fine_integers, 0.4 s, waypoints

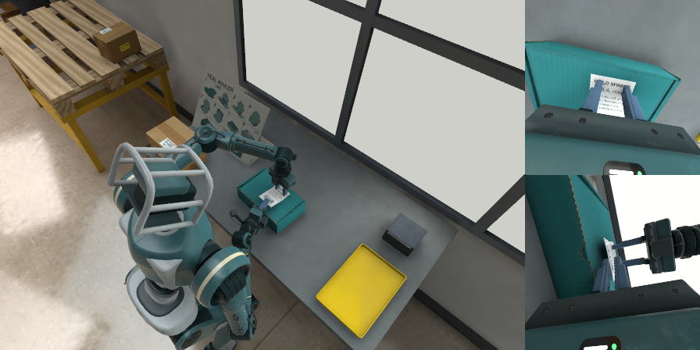R 415 -33 99, 93 32 -18, 19 0 98, 9. L 511 -28 92, 0 0 -100, -7 -100 0, 35. Base. Camera -117 -547 1234, 43 43 -79, 70 -71 -1
41454,-3267,9932,12070,15760,13740,869,51100,-2808,9161,31389,-1031,-18,3512,0,0,0

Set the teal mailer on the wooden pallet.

40038,-3883,10184,12179,15774,13703,1059,51106,-2746,8763,31379,-1047,-100,3521,1,3,2
